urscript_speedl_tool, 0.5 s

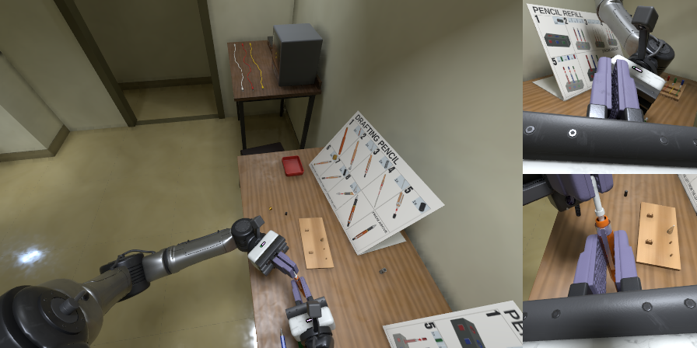R 98 615 129, -18 25 95, 93 -26 25, 12. L 70 552 154, 68 -35 -65, -67 7 -74, 3. Base. Camera 751, 0 78 63, 100 0 0

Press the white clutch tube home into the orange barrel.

speedl(in_tool([0.000, 0.000, 0.000, 0.00, 0.00, 0.00]), a=5) # right
rq_move(255) # right
speedl(in_tool([-0.008, 0.001, -0.001, 0.00, 0.00, 0.00]), a=5) # left
rq_move(255) # left
set_base([0.000, 0.000, 0.000])
